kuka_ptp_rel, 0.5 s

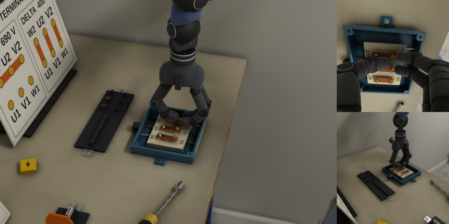R joints 118 38 -130 118 -60 11 -42, 665 -215 836, -3 3 -100, -89 -45 1, 7, tips 0 -16 159, 15 14 160, -15 14 160. Torso joints 591. Base. Camera -25 680 1718, 50 -62 -60, -77 -64 2

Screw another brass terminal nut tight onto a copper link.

PTP_REL {A1 2.67, A2 -2.86, A3 -4.39, A4 -0.03, A5 2.24, A6 1.70, A7 -51.52}
